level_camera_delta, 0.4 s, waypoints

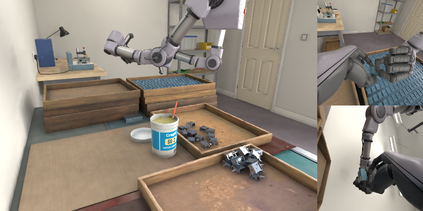R -125 159 1354, -98 5 -17, 12 -52 -84, 0, tips 15 41 108, 21 50 109, 5 44 65, -12 41 58, -28 39 53. L -132 181 1354, 65 76 10, 29 -12 -95, 16, tips 15 -25 124, 22 -66 125, 5 -46 63, -12 -43 55, -28 -41 51. Base. Camera 476, 0 33 95, 100 0 0

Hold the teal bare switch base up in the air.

R500502500t501503499i500496498m500500500r500500501l500500500 L500500500500500500485t501485497i499513496m500500500r500500500l500500500 B500500500
